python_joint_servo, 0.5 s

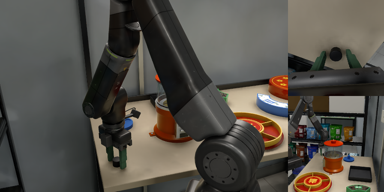R joints 13 41 109 0 30 -79, 418 -148 815, 0 0 -100, -92 40 0, 53. Torso joints 437. Camera 35 536 1364, 35 -86 -38, -93 -37 -3
arm.servo_j([0.222, 0.712, 1.900, 0.002, 0.532, -1.383])
arm.gripper.move(0.053)
torso.move(0.437)

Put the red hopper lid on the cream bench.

arm.servo_j([0.225, 0.650, 1.897, -0.006, 0.591, -1.369])
